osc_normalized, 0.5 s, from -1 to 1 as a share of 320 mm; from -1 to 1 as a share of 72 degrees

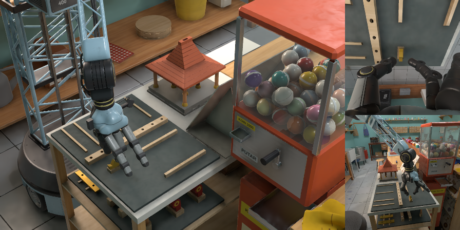R 817 -330 934, 7 0 -100, 100 -3 7, 29, tips 0 -28 176, 30 124 157, 0 25 178, -30 124 157. Camera 1872 -1013 2041, -59 52 -62, 68 74 -2

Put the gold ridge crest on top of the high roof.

[-0.002, 0.001, -0.074, 0.000, 0.000, -0.007, 0.73, 0.000, 0.011, -0.003, 0.000, -0.010, 0.007, 0.000, -0.020, -0.006, 0.000, -0.008, 0.008]
